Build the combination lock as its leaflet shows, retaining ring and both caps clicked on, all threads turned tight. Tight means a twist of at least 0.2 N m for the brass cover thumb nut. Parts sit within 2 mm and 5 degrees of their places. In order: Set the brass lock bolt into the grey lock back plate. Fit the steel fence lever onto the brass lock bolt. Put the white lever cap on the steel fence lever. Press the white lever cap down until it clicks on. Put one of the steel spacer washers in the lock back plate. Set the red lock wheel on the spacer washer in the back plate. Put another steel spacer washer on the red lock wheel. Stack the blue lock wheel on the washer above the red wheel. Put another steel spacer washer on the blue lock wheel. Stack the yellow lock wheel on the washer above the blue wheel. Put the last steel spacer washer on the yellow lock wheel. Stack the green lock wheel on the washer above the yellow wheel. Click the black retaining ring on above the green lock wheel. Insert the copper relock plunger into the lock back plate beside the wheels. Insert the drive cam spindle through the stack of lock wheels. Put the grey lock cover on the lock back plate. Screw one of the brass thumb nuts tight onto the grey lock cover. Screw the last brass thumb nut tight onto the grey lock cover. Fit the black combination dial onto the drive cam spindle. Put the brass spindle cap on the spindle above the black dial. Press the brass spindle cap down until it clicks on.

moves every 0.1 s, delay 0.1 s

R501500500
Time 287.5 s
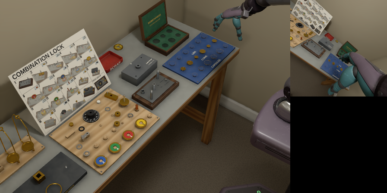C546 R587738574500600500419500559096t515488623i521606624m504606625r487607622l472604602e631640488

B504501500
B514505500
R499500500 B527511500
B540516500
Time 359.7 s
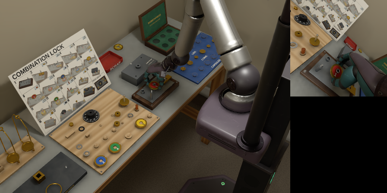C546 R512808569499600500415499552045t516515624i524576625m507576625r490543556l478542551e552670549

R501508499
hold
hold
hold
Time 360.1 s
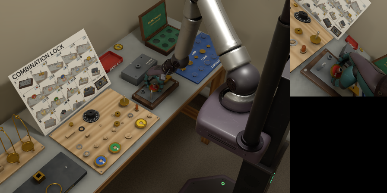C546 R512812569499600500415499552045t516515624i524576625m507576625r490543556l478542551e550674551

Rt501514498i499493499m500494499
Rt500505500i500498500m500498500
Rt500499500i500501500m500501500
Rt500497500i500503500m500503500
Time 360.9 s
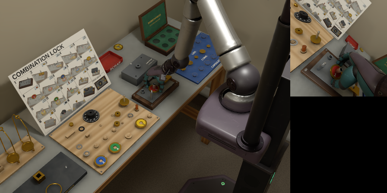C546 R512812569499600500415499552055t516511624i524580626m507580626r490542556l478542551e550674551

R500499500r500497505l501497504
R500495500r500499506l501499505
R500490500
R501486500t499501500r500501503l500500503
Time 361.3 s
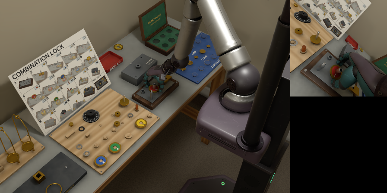C546 R512811569499600500415500552056t516511624i524582626m507582625r490540563l479539556e550673551

R501485500r500500502
R501489499r500500502l500500502
hold
Rr500500501
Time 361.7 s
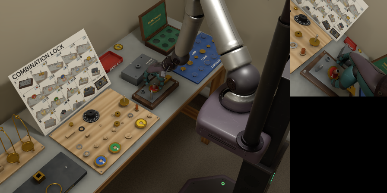C546 R512807569499600500415499552055t515512624i524582626m507582625r490540565l478539559e553670549

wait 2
Rt500499500i499501500m500499500
Rt500494501i498507501m499489495
Rt500486501i495516501m498470479
Rt500480499i494520498m499466461
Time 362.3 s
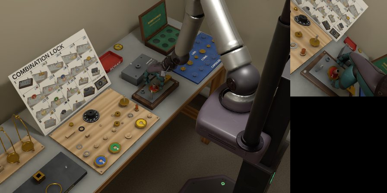C546 R512807569499600500415499552058t515508625i522587627m506573622r490540566l478539560e553669548

Rt501483498i494514497m501477459
Rm501492477
Rt500496499m501497491
Rm500500495
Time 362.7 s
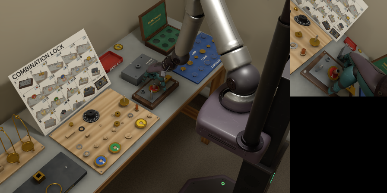C546 R512807569499600500415499552070t515489623i516605624m506543579r490540566l478539560e553669548

hold
R500500498499499500500t500512501i500488501m500501498
R498500494
R494500487499497500500t500512500i499488498
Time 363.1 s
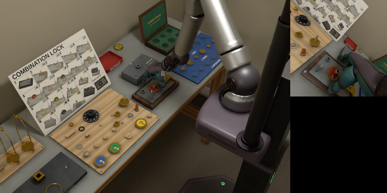C546 R511807568499600500414500552060t515495624i516597625m506543575r490540566l478539560e553669549

R489500476499495500500t500509495i499487487
R482500465499492500500t500512489i501486483
R476500454499489500500t501512484i502490487
R473501446498487500500t501511487i501492494
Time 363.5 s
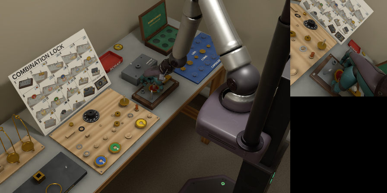C546 R507807560500600498411500546035t516511616i516578610m506544575r490540566l478539560e550669547

R471501442498487500500t500506493i500497499
R470501440498487500500t499499500
R470501440498486500500t500502499i501495499m500500499r500500499l501500499
R469501441497486500500t500503499i500498500r500499500l501500500
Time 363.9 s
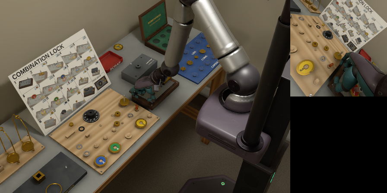C546 R497807541500600496405501532027t516517608i516574608m506544575r490540566l478539560e541669539

R467501443497486500500t500504498i500498499r500500499
R463501447497487500500t501507498i501495498m500500497r500500498l500500498
R458501452498487500500t501500500i500499500m500500501r500501500l500499500
R453501457498487501500t500502500i500498500m500500499r500500499l500500499
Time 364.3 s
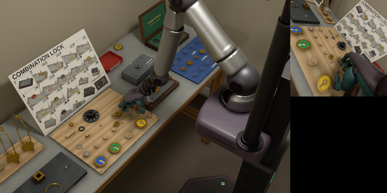C546 R486808522501600493401503517018t516523605i517568606m506544572r490540564l479539558e533670531

R448500462497487501500t500498501i499504501m500500502r500500502l500500501
R444500466497487501500r500500501
R442500468497487501500
R442500469498487501500
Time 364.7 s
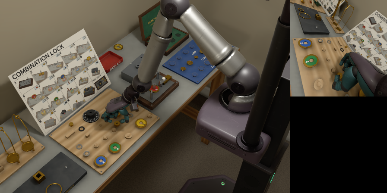C546 R468809509502600491400503501021t517522606i517571607m506543574r490540566l479539559e526674526

R442500470498488501500
R443501470497488501500
R444502471497488502500
R451503475497489502500
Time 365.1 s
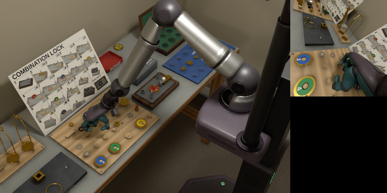C546 R449809498504599489401502487021t517521606i517572607m506544574r490540566l479539559e520682526

R459503480498491502500
R471503485499494501500
R483503490
R492503495
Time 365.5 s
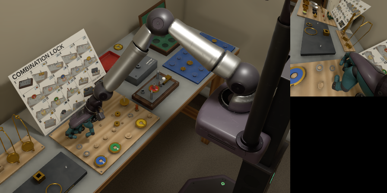C546 R435811491504599487403501477021t517521606i517572607m506544574r490540566l479539559e515693529

R497501498500499501500
R500500500
hold
hold
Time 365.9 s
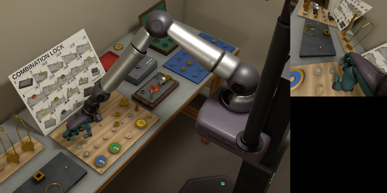C546 R434811490504599487403500476021t517521606i517572607m506544574r490540566l479539559e514696529

hold
hold
hold
R502499501
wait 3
R501503498
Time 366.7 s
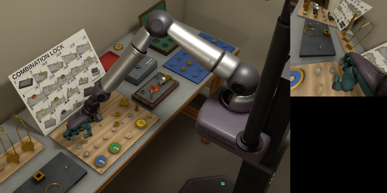C546 R434812490503599487403500476021t517521606i517572607m506544574r490540566l479539559e514696529

R500507497
R499515495
R498519495
R499521495
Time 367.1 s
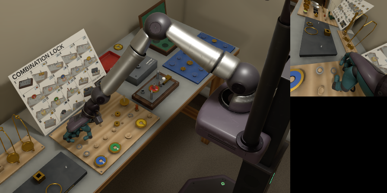C546 R433815489504599487403500476021t517521606i517572607m506544574r490540566l479539559e513697528

R500519496
R501513498
R501508499
R501504500
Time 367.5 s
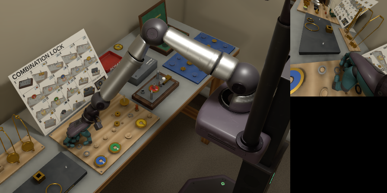C546 R433821488504599487403500476021t517521606i517572607m506544574r490540566l479539559e511703527

hold
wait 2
Rt500505500i500496500
hold
Ri500496500
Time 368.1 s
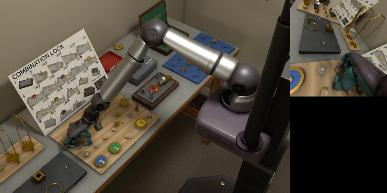C546 R433822488503599487403500476020t517522606i517571607m506544574r490540566l479539559e510704527

Ri500496500
Rt500502500i500496500
Rt501502500i501495500
Rt501503500i501495500
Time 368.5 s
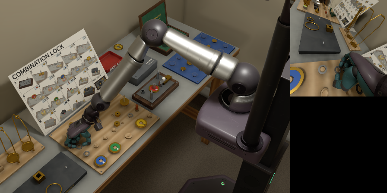C546 R433822488503599487403500476012t517527606i518565607m506543574r490540566l479539559e510704527

Rt500503500i500495500
Rt500501499i500499499
Rt500503498i500497498m500500497r500500497l500500498
Rl501500497
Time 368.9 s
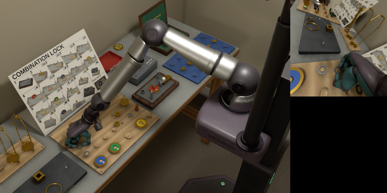C546 R433822488503599487403500476011t517527606i518563608m506543574r490540566l479539559e510704527

Rt500504499i501496499m500500497r500500497
Rm500500497r500500497l501501498
Rm500500497r500500497l500500498
hold
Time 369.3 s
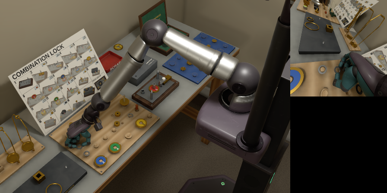C546 R433822488503599487403500476010t518528607i518564608m506544570r490540561l479540556e510704527

Rm500500497r500501497l500500498
R501499500
R502497501
R504494502m500501498r499501499l500501499
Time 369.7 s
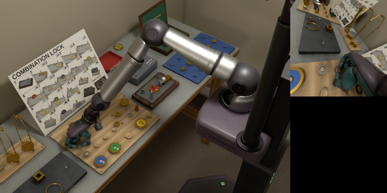C546 R433822488503599487403500476010t518528607i518564608m506544566r490541558l479540553e510704527

R509489508500501500500
R516484515500503500500t500502498l500501499
R526481525500504500500t500501499i500497499m500500501l501500500
R535480533500505500500r500500501l501500501
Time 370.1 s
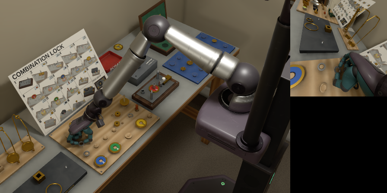C546 R436818491503599487403500478011t518529607i518564608m506545565r490542558l478541552e512700528

R542480541500506500500m500499502r500500502
R546480545500507500500l500500502
R548480547500507500500
R549480548500508500500
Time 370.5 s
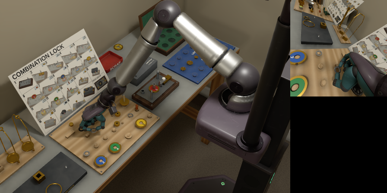C546 R449812505502599487401500485010t518529607i518564608m506544567r490542560l478541554e521690536

R549480548500508500500i501496498m500500501
R549481547500507500500t499502498l501500500
R549483547500507499500i501495498m500501499r500500499l501500499
R550485548500507499500t500503498
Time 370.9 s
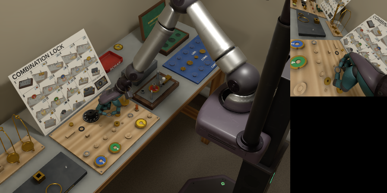C546 R465805521500599487400499493010t517529607i518564608m506544568r490542560l478541555e536682547

R550488548500507499500m500501498r500500498l500500498
R551490549499508500500t500502499
R550493549499508500500t499501499i500496498r500501500
R550494550500508500500m500499501r500500501l501500501
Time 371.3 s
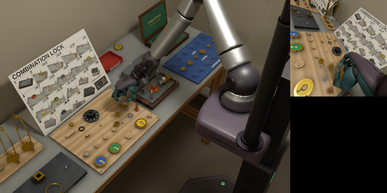C546 R481801538500599487400500502011t518529607i518564608m506545565r490542558l478541553e554678557

R550495549500507500500m500499502r500500502
R551496549500507500500l501500502
R550496548500507500500
R547498546500507500500
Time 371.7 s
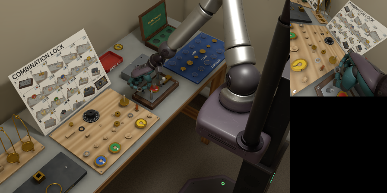C546 R497800554498599487401500511010t517528607i518564608m506544567r490542560l479541554e577679565

R540502539500506500500
R532507531500505500500
R522512520500504500500
R513515512
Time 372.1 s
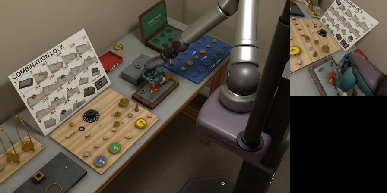C546 R510801568497599487402500518010t517528607i518564608m506544567r490542560l479541555e597684568

R507514505
R503510501
R501505499
hold
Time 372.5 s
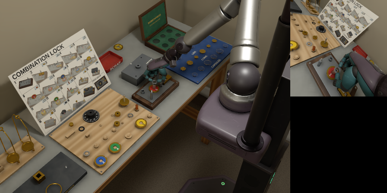C546 R512805570497599487402500519010t517528607i518564608m506544567r490542560l479541555e600689570

hold
R500500499
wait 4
R500500498
hold
hold
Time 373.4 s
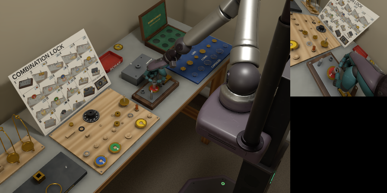C546 R512806570497599487402500519010t517528607i518564608m506544567r490542560l479541555e599689570

R500499499
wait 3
R501500499
R501501499501500501500
R501503499
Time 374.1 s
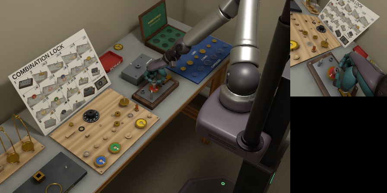C546 R512806570497599487402500519010t517528607i518564608m506544567r490542560l479541555e599689570

R501506499501500501500
R500509499501500501500
R500512499
R500514499
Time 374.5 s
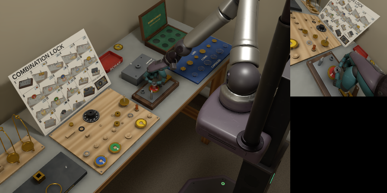C546 R512808570496599488402498519010t517528607i518564608m506544567r490542560l479541555e599690570

R501515499
R500513499
R500510499
R501507499
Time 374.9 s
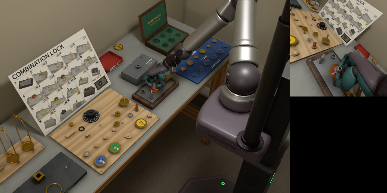C546 R512813570496599488402498519010t517528607i518564608m506544567r490542560l479541555e597694572

hold
hold
hold
R500499499i500497499
